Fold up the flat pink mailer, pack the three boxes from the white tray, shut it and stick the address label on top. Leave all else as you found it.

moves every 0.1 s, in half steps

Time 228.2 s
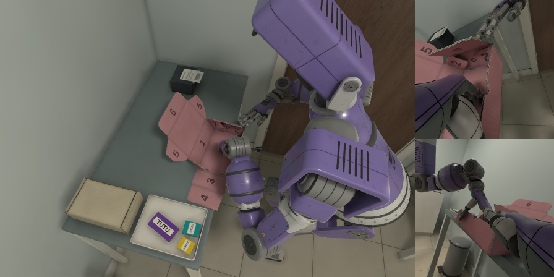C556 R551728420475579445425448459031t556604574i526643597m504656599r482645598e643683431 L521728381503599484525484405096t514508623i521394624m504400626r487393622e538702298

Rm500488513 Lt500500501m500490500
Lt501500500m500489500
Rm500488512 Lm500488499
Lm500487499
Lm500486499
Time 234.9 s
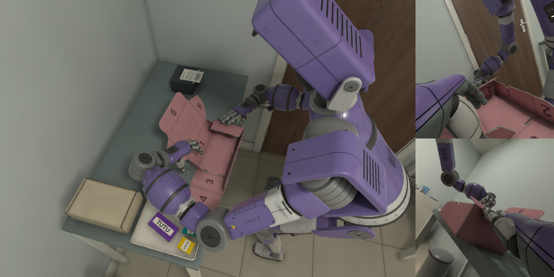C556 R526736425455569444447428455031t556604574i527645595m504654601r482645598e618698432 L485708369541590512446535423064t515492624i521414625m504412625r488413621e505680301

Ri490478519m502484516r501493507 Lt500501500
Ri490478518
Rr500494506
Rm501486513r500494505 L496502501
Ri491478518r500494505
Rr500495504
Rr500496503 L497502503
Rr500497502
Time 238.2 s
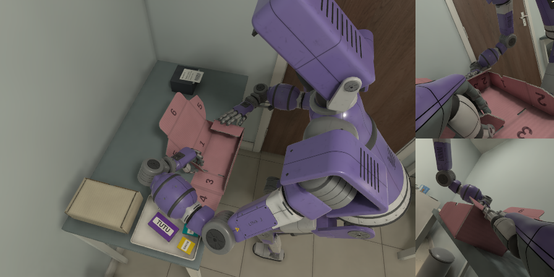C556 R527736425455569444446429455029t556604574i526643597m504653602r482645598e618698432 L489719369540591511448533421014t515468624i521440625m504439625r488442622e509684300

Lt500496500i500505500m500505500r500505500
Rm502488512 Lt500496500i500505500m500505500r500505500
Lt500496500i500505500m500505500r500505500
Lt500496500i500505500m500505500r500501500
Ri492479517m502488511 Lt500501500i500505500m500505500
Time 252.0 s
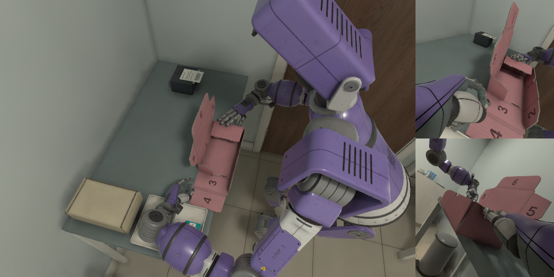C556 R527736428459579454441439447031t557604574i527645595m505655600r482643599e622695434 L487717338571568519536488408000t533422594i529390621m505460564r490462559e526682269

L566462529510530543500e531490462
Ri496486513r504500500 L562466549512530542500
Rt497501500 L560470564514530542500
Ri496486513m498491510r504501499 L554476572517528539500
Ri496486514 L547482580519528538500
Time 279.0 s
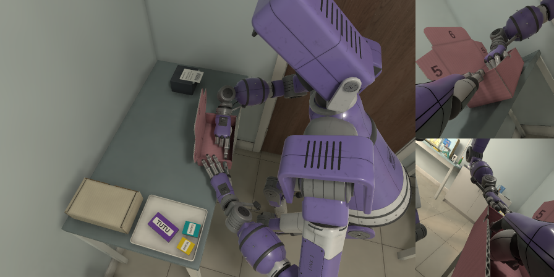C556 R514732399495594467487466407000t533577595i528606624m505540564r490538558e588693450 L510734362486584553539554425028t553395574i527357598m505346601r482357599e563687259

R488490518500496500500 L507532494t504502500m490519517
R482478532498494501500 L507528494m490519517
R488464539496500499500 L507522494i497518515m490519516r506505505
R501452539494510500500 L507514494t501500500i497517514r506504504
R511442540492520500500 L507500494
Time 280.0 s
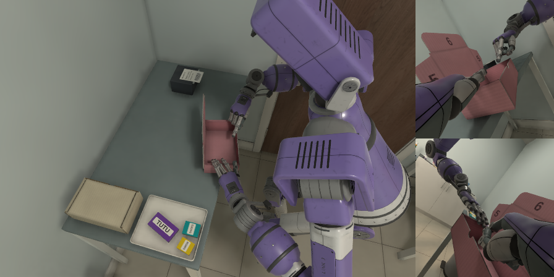C556 R529718413472586458456450426000t533578595i528606624m505540564r490538558e619683454 L520728358490588546539546420013t556396574i524371611m497365618r487360602e573684258

R584518510484550509500 L587500492485504506500i503487487m497500499r498497497
R578524511488554508500 L592500493485506506500i502488488m504489492r497497497
R564532513493554506500 L583506500487506506500m505488491r497498498
R550540517497556503500 L571518507491504505500m508489492r498497497
R541546520498558501500 L553536520495502504500i500499499m505491491r498498498
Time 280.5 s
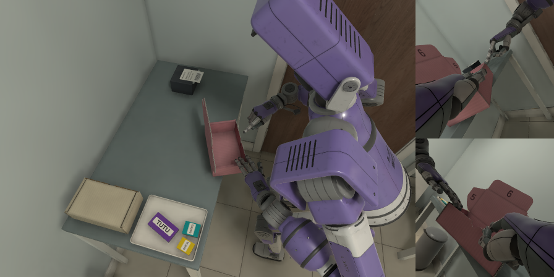C556 R546725418448581471429441461000t533578595i528606624m505540564r490538558e650678426 L542731358487592537533539414026t556396574i527357597m502352608r483356598e594678260

R535546519500556500500 L534550532m503493493
R522532512501540498500 L516540529e514524535
R507514504 L506518513e507512519
R500504500500502500500
hold
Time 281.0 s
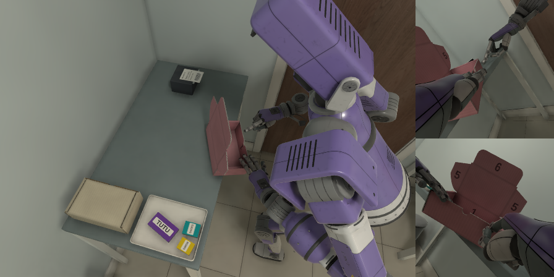C556 R549731421444581484422442478000t533578595i528606624m505540564r490538558e655677407 L545737363486592536533539414029t556396574i527357597m504346602r482355597e598681266

hold
hold
hold
hold
R500498500
hold
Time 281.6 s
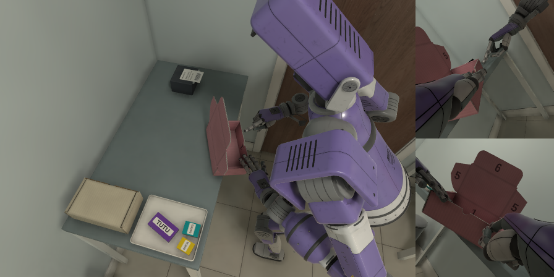C556 R549731421444581484422442478000t533578595i528606624m505540564r490538558e655677407 L545737362486592536533539414029t556396574i527357597m504346602r482355597e598681265

hold
L496496501
L492490502
L490488503
L490486503
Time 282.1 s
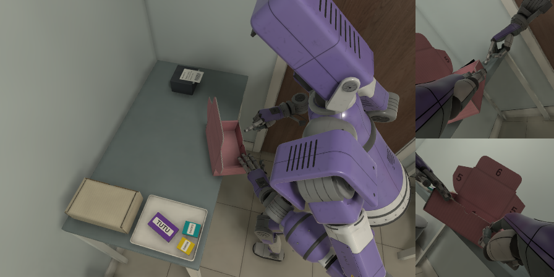C556 R549731421444581484422442478000t533578595i528606624m505540564r490538558e655677407 L543735363486592536533539414029t556396574i527357597m504346602r482355597e598681266

L490486503
L490486503
L492480502502500501500
L495472504505500503500
L497468503505500503500
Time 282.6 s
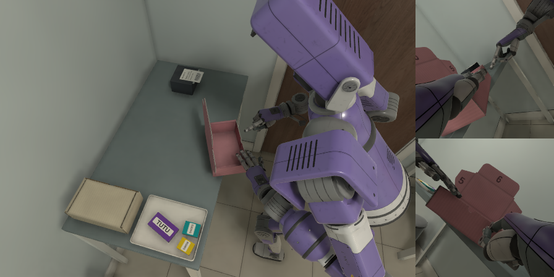C556 R549731421444581484422442478000t533578595i528606624m505540564r490538558e655677407 L541730364486591538533541415029t556396574i527357597m504346602r482355597e598682266

L499470502505500503500
L501482502504500501500
hold
L500500500
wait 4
L502500499
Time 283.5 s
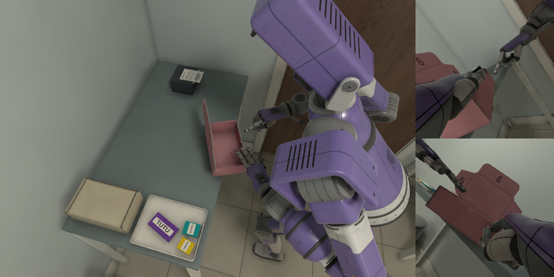C556 R549731421444581484422442478000t533578595i528606624m505540564r490538558e655677407 L541726364485590540532543416029t556396574i527357597m504346602r482355597e598681265

hold
hold
hold
L531504493502502501500
L563508488
L571516486502502501500
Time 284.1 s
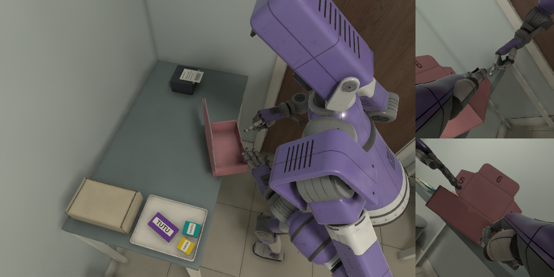C556 R549731421444581484422442478000t533578595i528606624m505540564r490538558e655677407 L548727363485590542531544416029t556396574i527357597m504346602r482355597e600676262

L557524488498502501500
L530542489491502496500
L510556491486500494500
L490552494488500495500
L475536499
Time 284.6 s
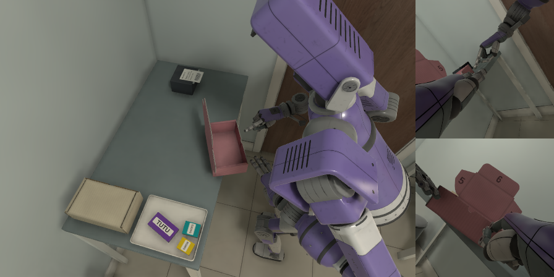C556 R550731421444581484422442478000t533578595i528606624m505540564r490538558e655677407 L555738360487593535531537413029t556396574i527357597m504346602r482355597e602675262

L463520500
R499502498 L458506497e476520503
R498508499 L451500497
R489516499 L448500498
R464518498 L444500499
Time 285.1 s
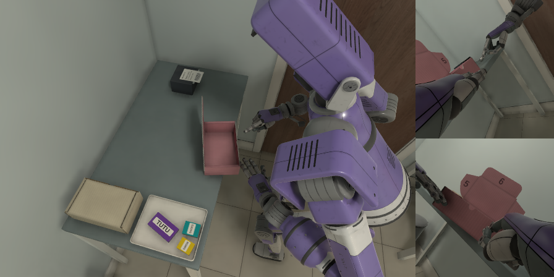C556 R548732420444581484422441478000t533578595i528606624m505540564r490538558e654679407 L543741360487593535531537412029t556396574i527357597m504346602r482355597e593681263

R443516497 L441500498
R433510498e463534539 L437500497
R435502498e464528541 L437500497
R437500497e463528539 L437500499
R437500497e458528537 L435500498
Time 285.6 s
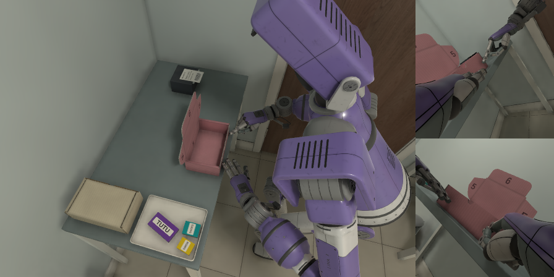C556 R532735420444581484422442478000t533578595i528606624m505540564r490538558e644687417 L526741359487593535531537412029t556396574i527357597m504346602r482355597e580687263

R439498498e457526533 L437500497
R439498498e456526527 L441498498
R443500497e457526523 L443500497
R448500498 L448500498
R456500500 L456500498
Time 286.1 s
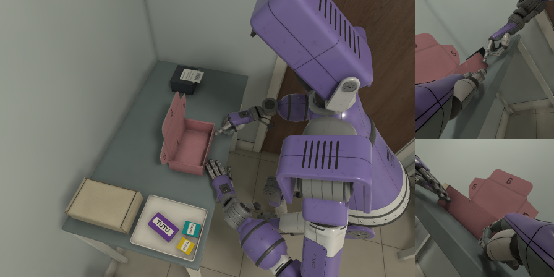C556 R516735419444581484422442478000t533578595i528606624m505540564r490538558e632694424 L510741358488593535531537412029t556396574i527357597m504346602r482355597e566690263

R467496501 L465496495
R498484507 L491484482
R528470517 L513470465
R536456540 L511456445
R528450561 L495446431e490426434
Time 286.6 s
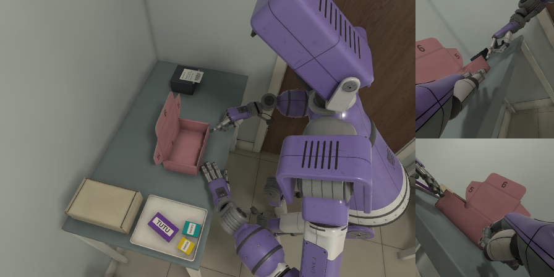C556 R516729424444581484422442478000t533578595i528606624m505540564r490538558e633692428 L508735351487593535531537413029t556396574i527357597m504346602r482355597e563683255

R515448575 L477442434498498499500
R508446579500498500500 L465438441493494498500
R496448580500494500500 L454436455490492494500
R483448582501492498500 L444434464486488494500
R474448586501490498500 L434432473483486492500
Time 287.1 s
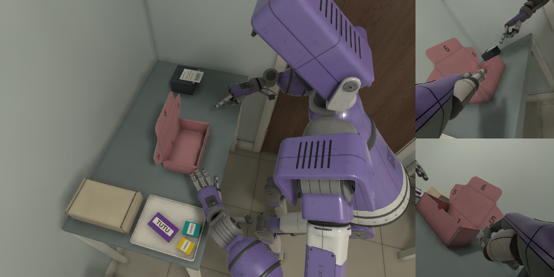C556 R517715444445582482423442475000t533578595i528606624m505540564r490538558e632685442 L498718336489595527538530412029t556396574i527357597m504346602r482355597e557668245

R473452580501490498500 L429430476483484492500
R483470550 L429428478481484493500
R494490516 L436434481483486492500
L459458487490490494500
hold
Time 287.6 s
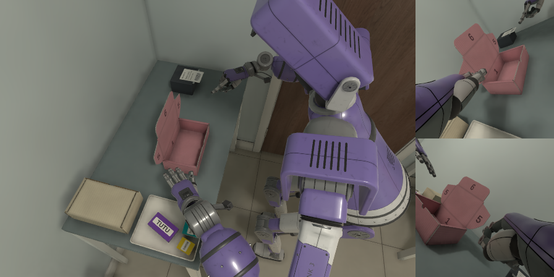C556 R513708456447582480423443471000t533578595i528606624m505540564r490538558e626682451 L482701330492599513550515415029t556396574i527357597m504346602r482355597e541661244

hold
hold
hold
L500500500
Lt503502501i500501502m500501501
Lt518519511i498509510m500506506r501502502
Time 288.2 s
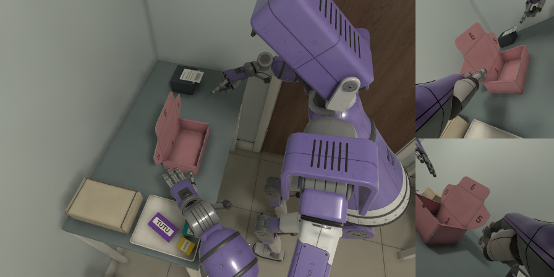C556 R513708455447582480423443471000t533578595i528606624m505540564r490538558e626682451 L482701330493599512551514415030t557397575i527357598m504347602r482355597e541661244

Lt521548530i497520518m500522516r502511511
Lt501576544i495528522m500532520r504524519
Lt458591540i496527517m500535515r504531520
Lt445573523m500526508r503521512
Lt455540507i499511505m500516503r502515506
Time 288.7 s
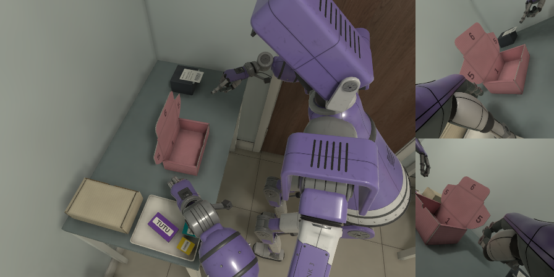C556 R513708455447582480423443471000t533578595i528606624m505540564r490538558e626682451 L482701330493599512551514415094t532499626i521391623m504389624r487386619e541661244

Lt479520497i500505502r501508503
Lt493509498
Rt501501500i500506497m500500501 Lt494506498
Rt509506497i500516492m500497515r500498507
Rt518513494i499524486m500520551r499504536
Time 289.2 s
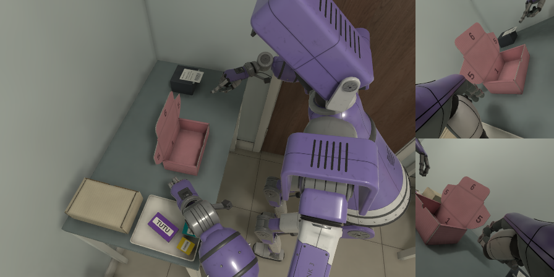C556 R513708455447582480423443471000t535579595i528609623m505539567r490537560e626682451 L482701330493599512551514415096t517512623i521394624m504394625r488393622e541661244

Rt520519487i499529480m499575558r496545561
Rt515521481i499524481m499609527r493602537
Rt506515483i499515487m499590494r494599508
Rt500509488i499508492r496562483
Rt498502498i500503496m500512491
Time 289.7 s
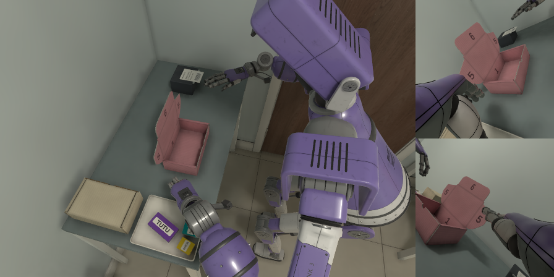C556 R513708455447582480423443471024t557604573i526640601m504645610r483638605e626682451 L482701330493599512551514415096t515512623i521394624m504394625r488393622e541661244

Rt497503498i500500499m500508492r499509491
Rt499500501m500507493
Ri500504495
Rt498500501
Rt501499501
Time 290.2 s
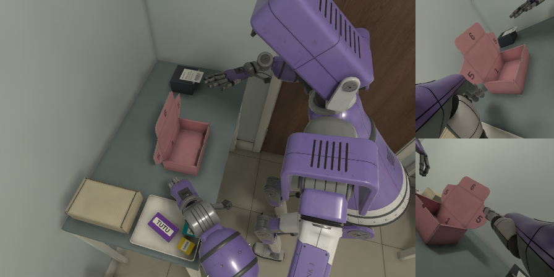C556 R513708455447582480423443471027t554605574i526640601m504653602r482645597e626682451 L482701330493599512551514415096t515512623i521394624m504394625r488393622e541661244

Ri501504495
Rt501499500
hold
L498502499498504501500t500498501i500502501m500502500r500502500
L487510491496518501500
Ri500499500 L477514484496532501500t500496501i500503501m500503500r500503500
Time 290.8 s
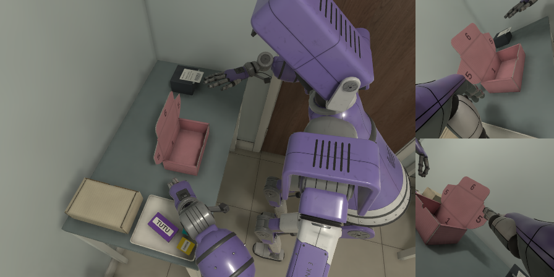C556 R513708455447582480423443471028t555604574i527641601m504653602r482645597e626682451 L480703329493599511543513410096t516511623i521396625m504395625r488395622e539660244

Ri500503496 L474518480496538499500t500496501i500504501r500503500e472498510
L474518480496538499500t500490503i500507502m500504501r500504500
L474518480496538501500t499498501i500500499m500501500
L472518481496538501500t500494501i500498499m500502500r500504500
L474518480494538500500t500502499i500495498m500502499r500501500
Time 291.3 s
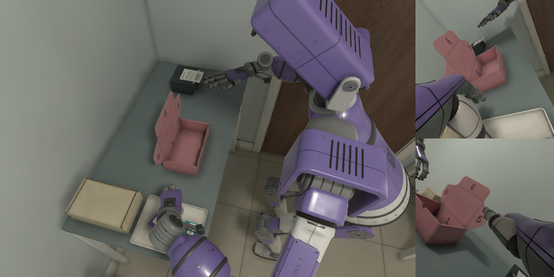C556 R513708455447582480423443471028t555604574i526641601m504653602r482645597e626682451 L473707323497600509508509401088t515504625i521404627m504399625r488400622e532663249

Ri500499500 L474518480494538500500t500499500i500497499m500505500r500504500
Ri500503496 L474518480494540502500t500500499m500505500
L474518482496540501500i500500498m500506500r500504500
L474518482494538500500i500502498r500503500
L474518480494538500500t500500499i500505498m500504500r500504500
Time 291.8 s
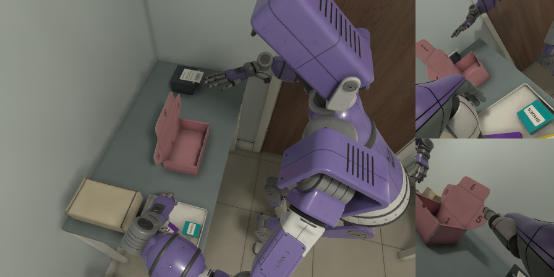C556 R513708455447582480423443471028t555604574i526641601m504653602r482645597e626682451 L466712318500600505472504404082t515503625i521406626m504406625r488405622e521668259

L474518480494538502500t500497499i500501499
Ri500499500 L474518480494538502500t500495500i500504500m500504500r500504500
Ri501503496 L474518480494538502500t500494500
L477516484496534501500t500494501i500505500
L485510490496520501500t500487501i500508500m500504500
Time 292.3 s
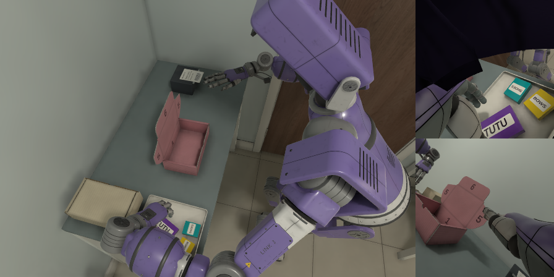C556 R513708455447582480423443471028t555604574i527640601m504653602r482645597e626682451 L459717313500600501442501419070t515496625i521411625m504410625r488409622e510668270

Lt500499500i501500500m499500500
Li500498500
Ri500499500 L502500499500500500500
Ri500503496
Ri500503496 L501506502
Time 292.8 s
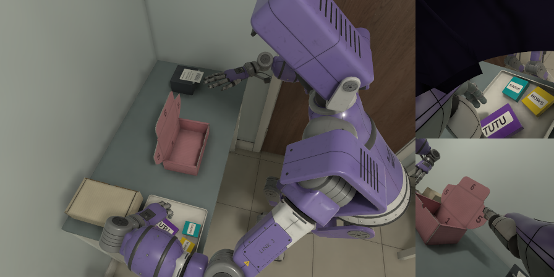C556 R513708455447582480423443471028t555604574i526639602m504653602r482645597e626682451 L459717313500600501441500419070t515496624i521411625m504410625r488409622e509668271

L505524509
L510542514
L510544512
L506540507
L501532502
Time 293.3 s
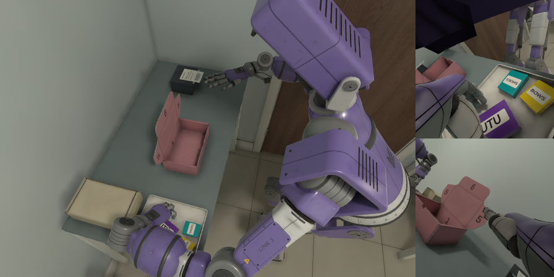C556 R513708455447582480423443471028t555604574i526640601m504653602r482645597e626682451 L461727315500600500441500419070t515496624i521411625m504410625r488409622e510672273

L501526502
L500514500
hold
hold
Lt500496500i500504500m500503500r500502500
Lt500490500i500509500m500509500r500508500
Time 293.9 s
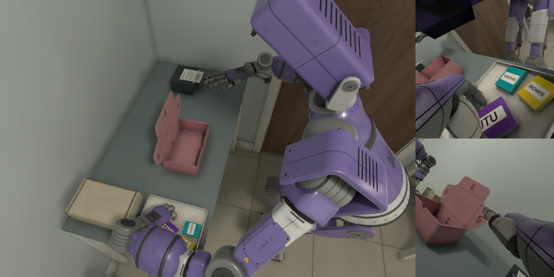C556 R513708455447582480423443471028t555604574i526641601m504653602r482645597e626682451 L461730315500600500441500419067t515494624i521413625m504412625r488410622e511673274

Lt500487500i500512500m500512500r500511500
Lt500495500i500506500m500508500r500508500
Lt500496500m501500500r500507500
Lt500491499i500504500m501499500
Lt500485498i500506499m500501499r500503500
